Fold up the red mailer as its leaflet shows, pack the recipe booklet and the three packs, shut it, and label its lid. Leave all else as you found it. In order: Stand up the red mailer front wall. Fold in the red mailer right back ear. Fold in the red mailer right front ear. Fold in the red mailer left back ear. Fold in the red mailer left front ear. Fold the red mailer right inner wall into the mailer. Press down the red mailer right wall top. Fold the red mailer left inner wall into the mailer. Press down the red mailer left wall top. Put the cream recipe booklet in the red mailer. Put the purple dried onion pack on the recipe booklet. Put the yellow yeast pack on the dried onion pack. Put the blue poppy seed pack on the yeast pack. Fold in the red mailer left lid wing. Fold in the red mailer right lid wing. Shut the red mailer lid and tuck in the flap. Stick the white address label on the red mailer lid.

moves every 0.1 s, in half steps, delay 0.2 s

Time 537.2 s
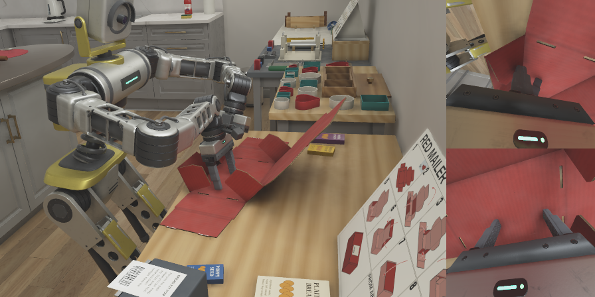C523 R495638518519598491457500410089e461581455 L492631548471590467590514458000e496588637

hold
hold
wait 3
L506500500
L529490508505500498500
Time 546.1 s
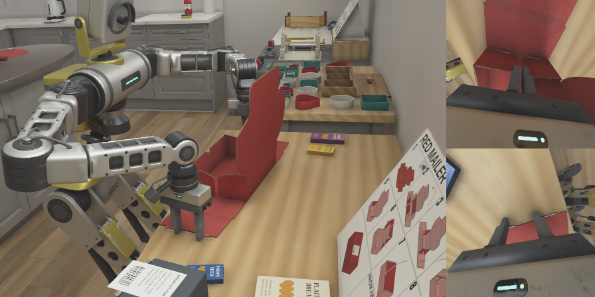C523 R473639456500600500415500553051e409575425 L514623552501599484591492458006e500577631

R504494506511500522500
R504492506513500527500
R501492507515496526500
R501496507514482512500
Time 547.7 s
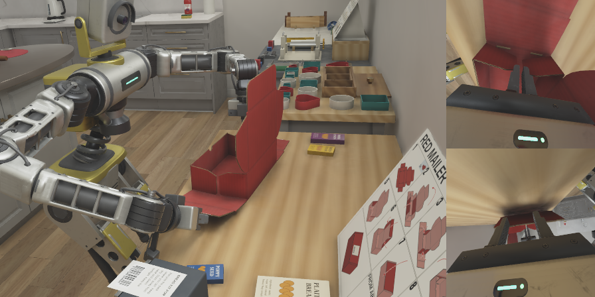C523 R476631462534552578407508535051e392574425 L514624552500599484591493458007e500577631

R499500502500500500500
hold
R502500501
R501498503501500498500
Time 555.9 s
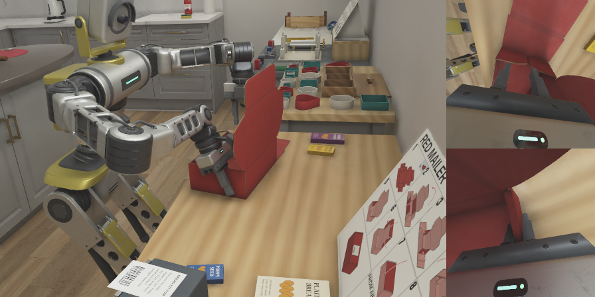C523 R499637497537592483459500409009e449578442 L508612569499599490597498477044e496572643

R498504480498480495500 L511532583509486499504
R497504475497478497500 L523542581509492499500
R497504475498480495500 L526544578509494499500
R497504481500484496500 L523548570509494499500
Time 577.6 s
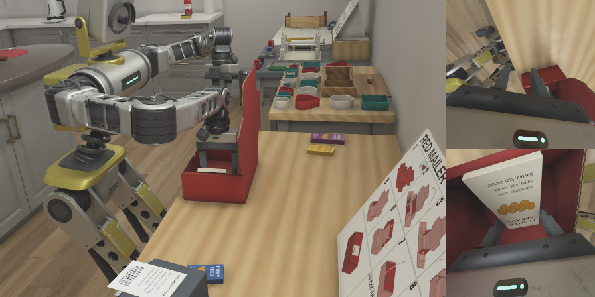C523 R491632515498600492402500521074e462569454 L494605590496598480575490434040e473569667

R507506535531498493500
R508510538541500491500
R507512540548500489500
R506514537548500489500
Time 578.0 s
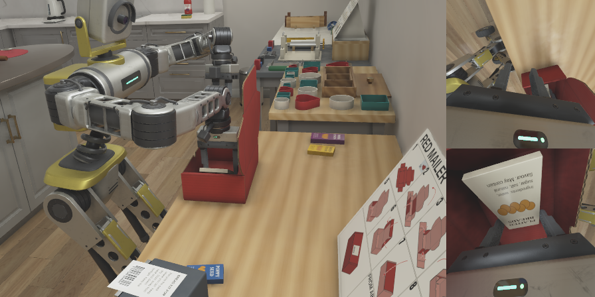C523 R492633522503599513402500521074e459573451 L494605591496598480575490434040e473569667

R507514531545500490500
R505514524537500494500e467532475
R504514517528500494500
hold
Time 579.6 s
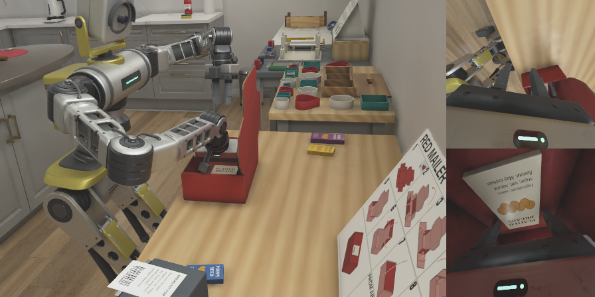C523 R494633530510586549402500521089e449582442 L498605590498598481571488431047e475570666

R488384467498496499500 L615522493511544479507
R473418430491486496500 L613522493511544479500
R460456399484478496500 L615522493511544479507
R454482381483476495500 L616522492512544477500
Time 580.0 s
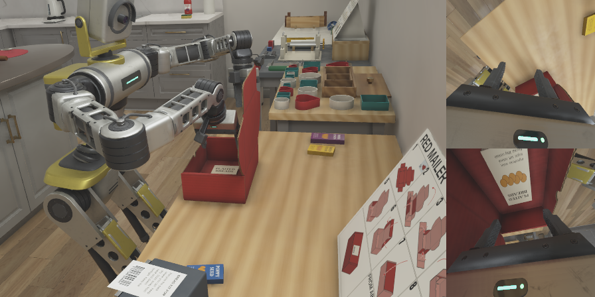C523 R491609522510588547401502517089e445571438 L522610589507599488544487411062e485572657

R453492377483474495500e411488454 L616522492512544477507
R452496376481472494500e404490460 L615522493511542479500
R452496376481472494500e405490469 L615522493511542479508
R452498376483474495500 L615522493510544476500
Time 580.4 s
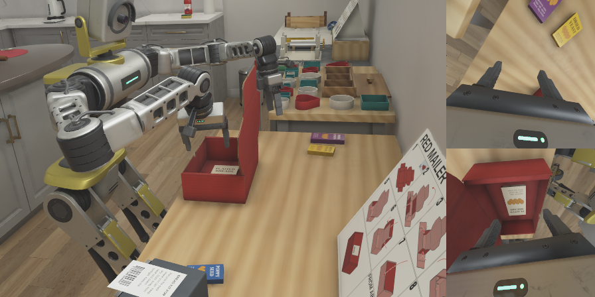C523 R482606500506592538400507500089e426568428 L544614587517598492515489402076e493574647

R452498374483474495500 L615524493510544476504
R452496374481474494500 L607538492509536482500
R455496384481476494500 L592552492508526486500
R472500426488484497500 L561556493504514491500
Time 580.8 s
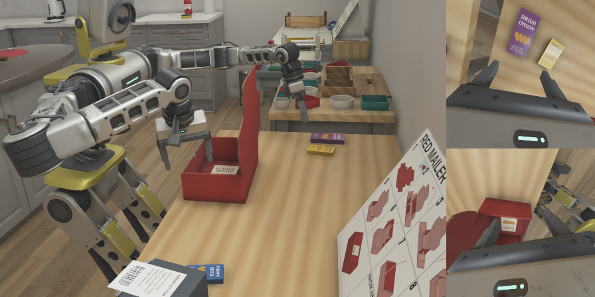C523 R470604470505597526403511477089e405568424 L571621585530595492480498402088e499576635

R490502472 L532548496
L513530499
hold
hold
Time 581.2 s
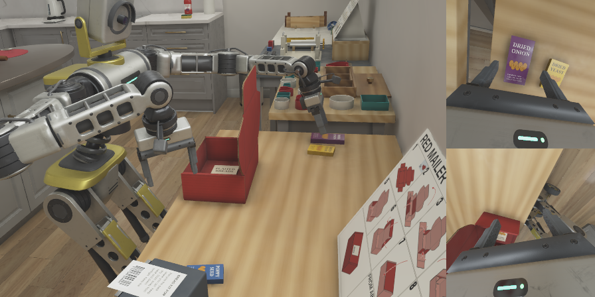C523 R466604461505598521405511470089e399568424 L579630584532594491474500403088e501580628

hold
hold
L514506502
L525514502
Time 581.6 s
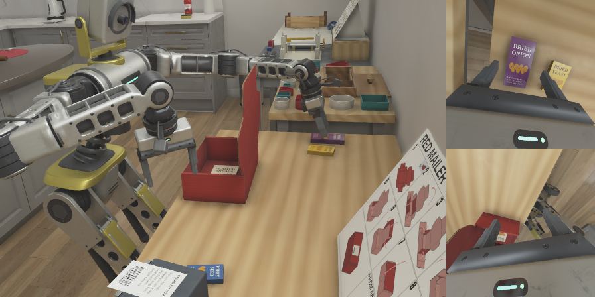C523 R466604461504598521405511470089e399568424 L579630584533594491474500403088e501580629

L522528498
L512536498501500498476
L507532499
L504518500
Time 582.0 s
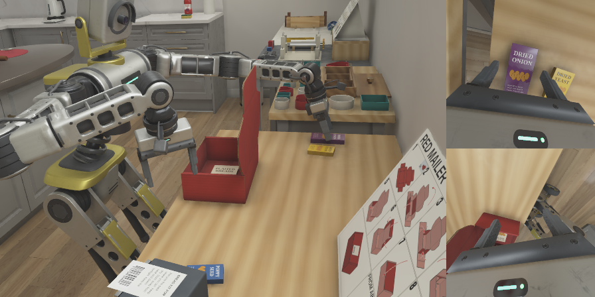C523 R466604461504598521405511470089e399568424 L584637584533594492474500403067e502582624

L502508501
hold
hold
L500500500500500500486
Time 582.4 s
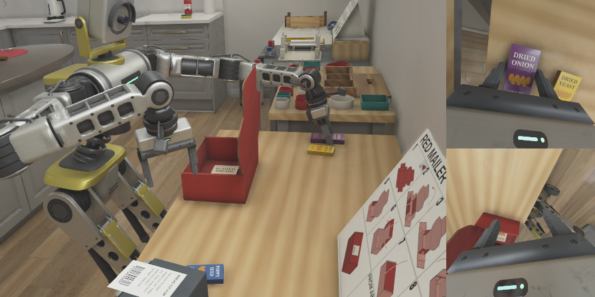C523 R466604461504598521405511470089e399568424 L584638584534594492474501403064e502583623

hold
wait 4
L500498500
L500488500
L498472499
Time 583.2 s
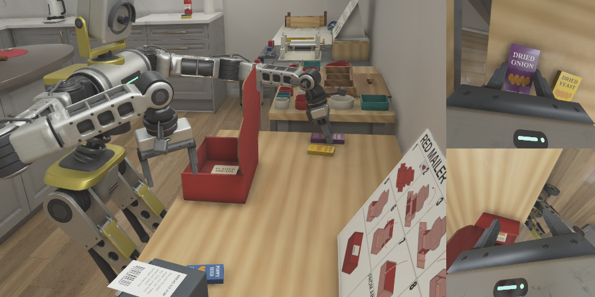C523 R466604461504598521405511470089e399568424 L584638584533594492474500403054e502583623

L492442503
L485414505
L481400505
L481406503
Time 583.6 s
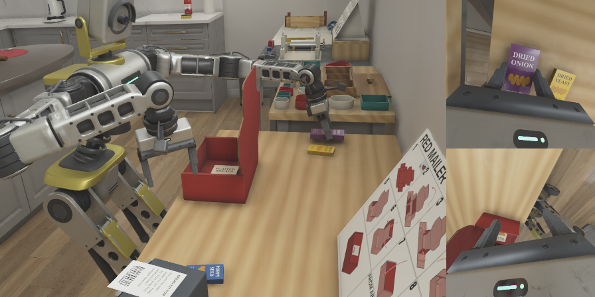C523 R466604461504598521405511470089e399568424 L582627585534594492474501403054e502578626

L488442502
L496480500
hold
hold
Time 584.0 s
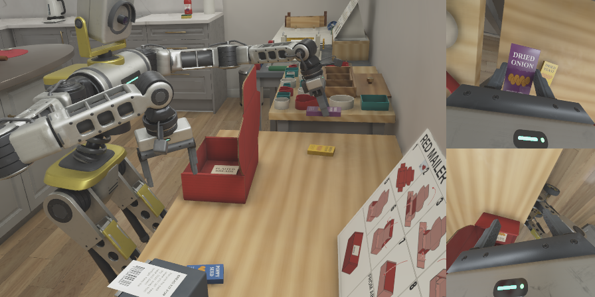C523 R466604461504598521405511470089e399568424 L580614585533594492474501403054e502572629

L458496502500486500500
L416494504500472500500
L392492510500464500500
L382492508499460502500
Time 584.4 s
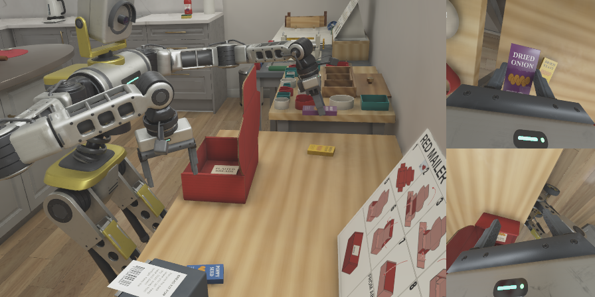C523 R466604461504598521405511470089e399568424 L571613586535594495484501401054e499573636

L378492508499458502500
L376490507499458502500
L376490507499458502500
L376490507499458502500
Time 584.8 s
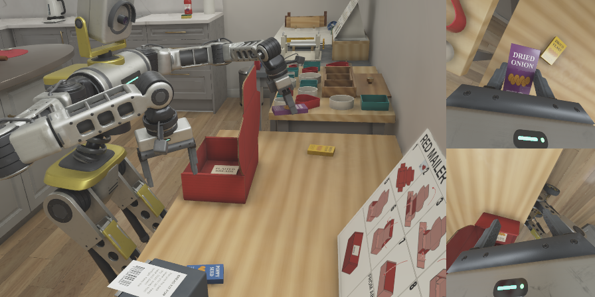C523 R466604461504598521405511470089e399568424 L542611587535594506518500402054e493572647

L376492507501458503500e492486514
L377492505501458503500e495470507
Re497490503 L383490491499456502500e508450486
L389492465499456502500e526432457
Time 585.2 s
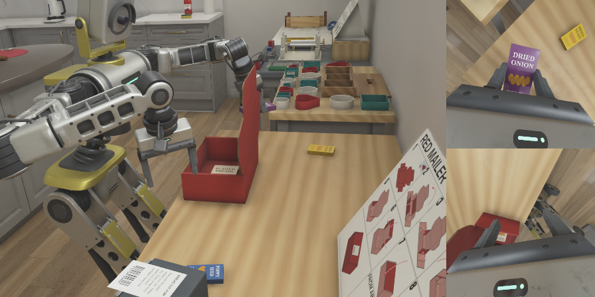C523 R466604461504598521405510470089e399568424 L519609589532594515543500410054e490569651

L413496432501456503500e544420410
L445496402501456503500e546408372
L466498384501456503500e536414350
L474498379500456500500e524446352
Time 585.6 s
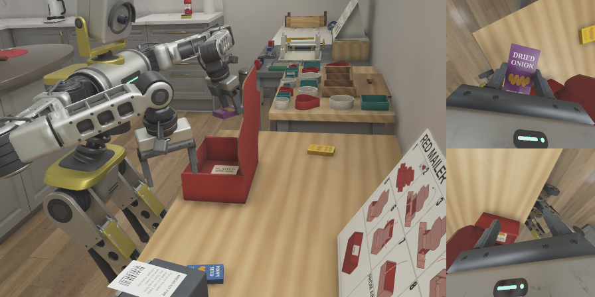C523 R466604461504598521405510470089e399568424 L501608575525594524570500428054e498553633

L477500378498456499500e514478361
L479500377498456499500e502490364
L479504377498456499500e486484367
L479508377498456499500e475492371
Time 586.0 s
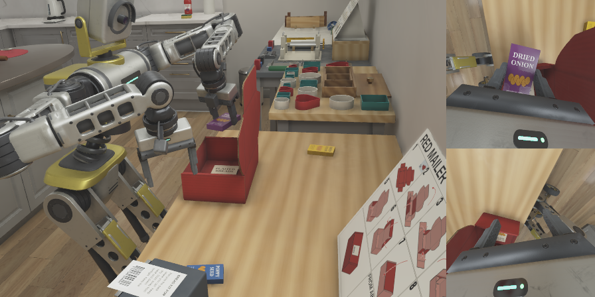C523 R466604461504598521405510470089e399568424 L495608546514594532591500458054e501545602

L485534394498466499500e479518394
L493572423497480501500
L501596455
L506600481498498499500
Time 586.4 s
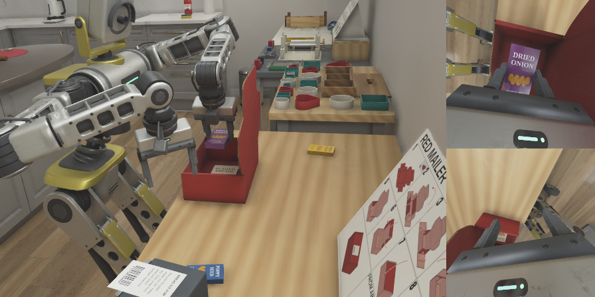C523 R466604461504598521405510470089e399568424 L492618527507594534598500479054e497549579

L506584496
L503562499
L501536498
L500516500500500500515
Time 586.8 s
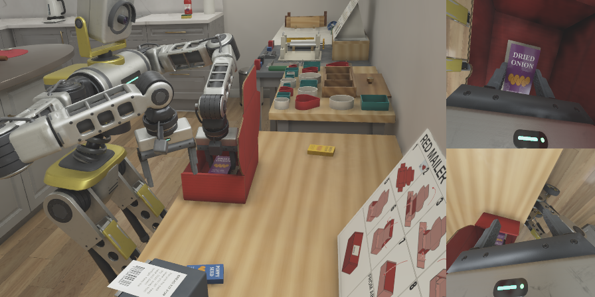C523 R466604461504598521405511470089e399568424 L493634526507594534598500479054e497559575

hold
hold
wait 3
L500446500
L501394503
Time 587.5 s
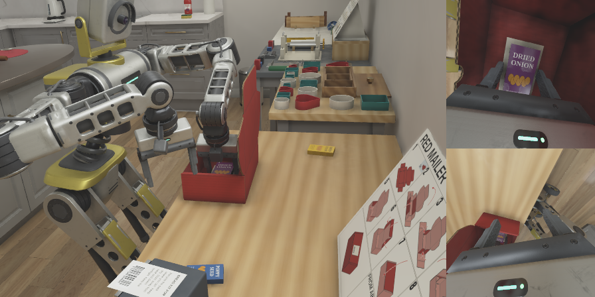C523 R466604461504598521405511470089e399568424 L493635526507594534598500479069e498560575

L501378520498498499500
L501394544497494501503
L504430580493482501500
L504466610491470501500e517468626
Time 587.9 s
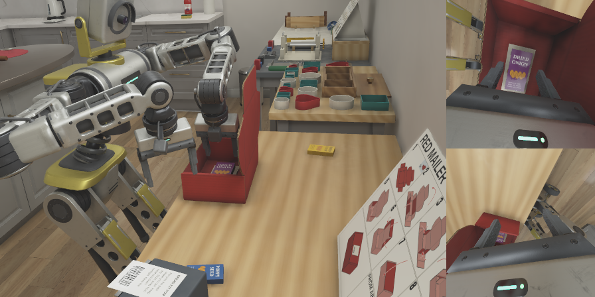C523 R466604461504598521405511470089e399568424 L493612530507594533598499481072e498547583

L505490625489466500500
L503500629487466499500
L503504629487464499500
L506504628489464500503
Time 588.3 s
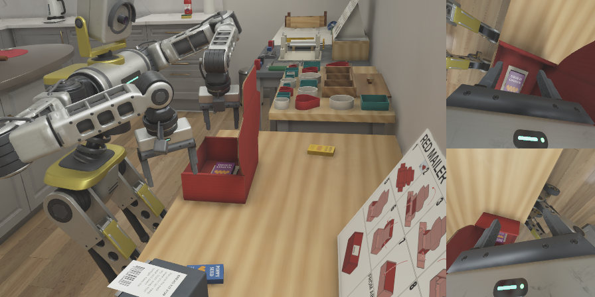C523 R466604461504598521405511470089e399568424 L494608552502596526600498501072e500543612

L507502629489466500500
L515502625489466500500e435530646
L544504609487464499500e432530617
L576504588488464497500
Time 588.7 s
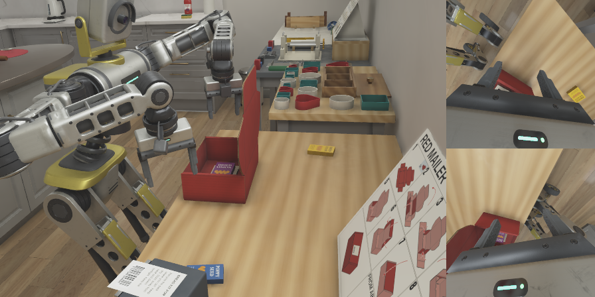C523 R466604461504598521405511470089e399568424 L496608579497599516597499526075e490548645

L604502562491466496500
L620502541492466494503
L626504526490464492500
L625508511490464492500
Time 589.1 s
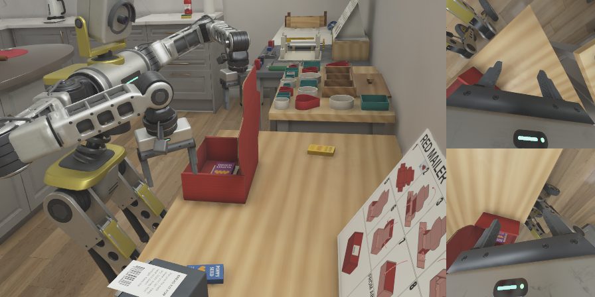C523 R466604461504598521405511470089e399568424 L513608595496600506587500550075e483553656

L619516480491466490500e540496450
L610522448494466489500
L597526423494464489500
L587530410492464488504
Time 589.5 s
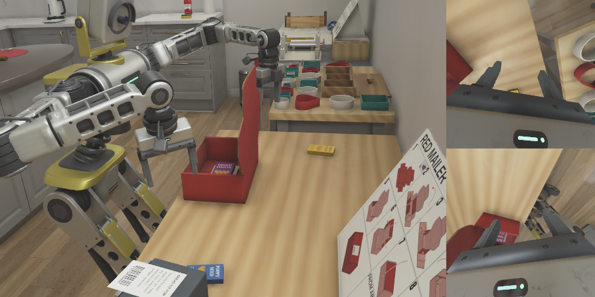C523 R466604461504598521405511470089e399568424 L542611592502600498568500573078e491553646

L583532404493466486500
L581534404493466486500
L577548408494470489500
L570562421495476491500
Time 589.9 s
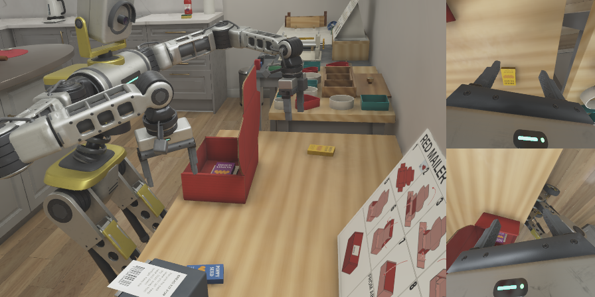C523 R466604461504598521405511470089e399568424 L557616575510599495550499586082e501557626

L547566450496486494500
L523558477
L509536493
L503514497501500498500
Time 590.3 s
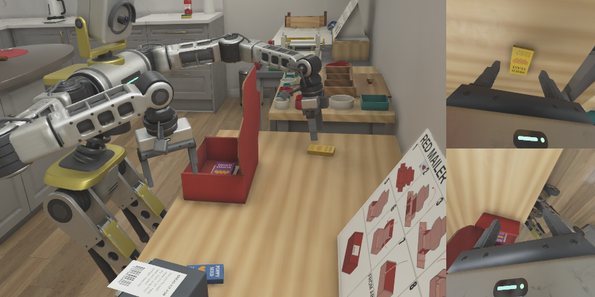C523 R466604461504598521405511470089e399568424 L569628562515599493537501593082e505565610

hold
hold
hold
L503526503500498500500
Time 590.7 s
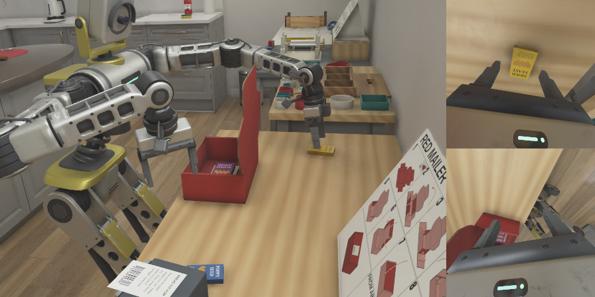C523 R466604461504598521405511470089e399568424 L570631561516599494537500593082e505566609

L506546507501496498476
L505542504
L503522499
L501508498
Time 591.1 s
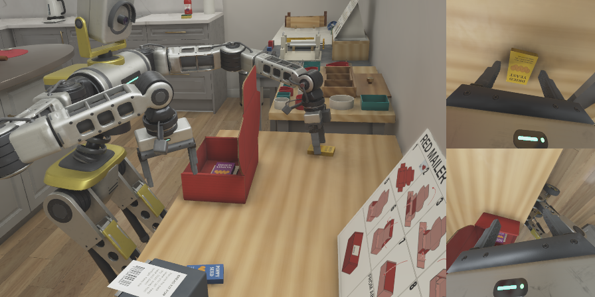C523 R466604461504598521405511470089e399568424 L571638562516598494535500594058e505570608

hold
L499500502500500500487
hold
hold
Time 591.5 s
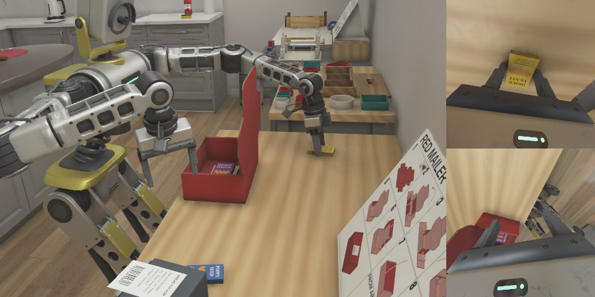C523 R466604461504598521405511470089e399568424 L571639562517598494535499593049e505570608

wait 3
L501498498
L501488498
L500472500
L497442503
L492414503
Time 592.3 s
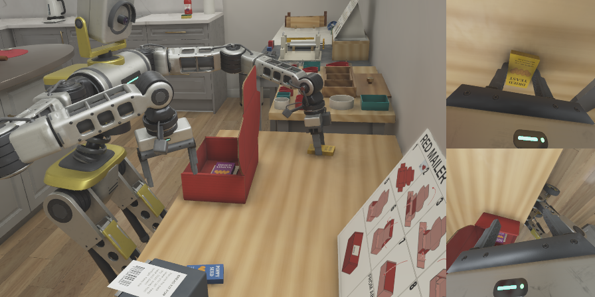C523 R466604461504598521405511470089e399568424 L571636562517598494536499593049e505569608

L490398502
L490404502499500502500e491446511
L495442502
L497482501
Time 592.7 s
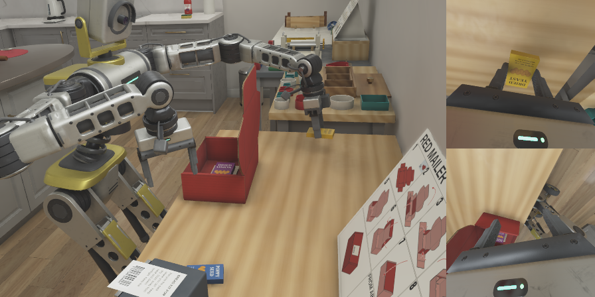C523 R466604461504598521405511470089e399568424 L569616562517598494536500593049e504558612

hold
hold
L465490527500510500500
L430482555500522500500
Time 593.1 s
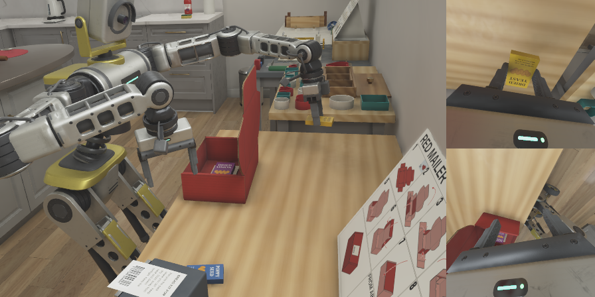C523 R466604461504598521405511470089e399568424 L569614563516599494536500593049e504557612

L411474574498528499500
L404476575499532502500
L399474577499532502500
L396474578501532503500
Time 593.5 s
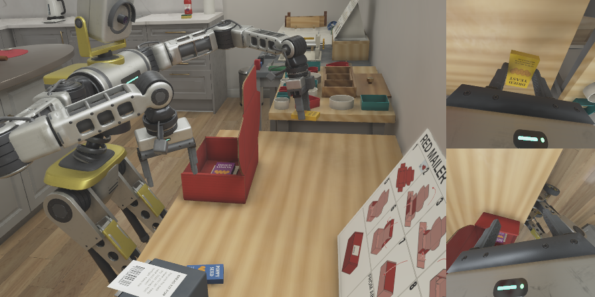C523 R466604461504598521405511470089e399568424 L554610574516598491550500587049e497553637

L396474578502534501500
L396474578501534503500e418512594
L395474580499532502500e410518586
L396474578499532502500
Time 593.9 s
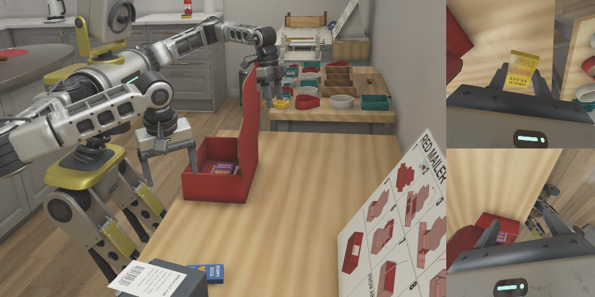C523 R466604461504598521405511470089e399568424 L532605591514598488569499572049e481554659

L398478553501534503500
L400484511501534503500
L421494456502534501500
L452506407502534501500
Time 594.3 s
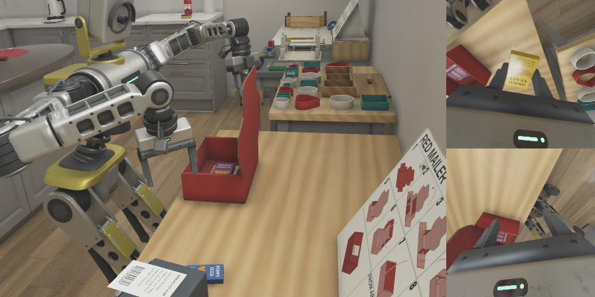C523 R466604461504598521405511470089e399568424 L508599604509598484586500551049e465561672

L473514376499534502500e583450435
L478514370499534502500e588448417
L480514371498532499500e585454403
L480514371498532499500e579462392
